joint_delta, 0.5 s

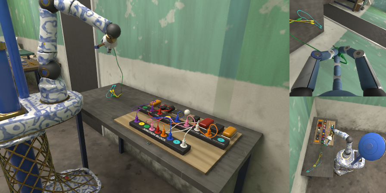R joints 47 4 5 116 61 92 -118, 421 -38 420, 40 82 -40, 27 32 91, 5, tips 0 -7 144, 12 4 146, -11 4 145. Torso joints 578. Base. Camera -262 -1070 558, 65 66 -37, 72 -70 1

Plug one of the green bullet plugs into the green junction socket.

R531548445529416364514495t500506496i486495493m514494492 B500500500
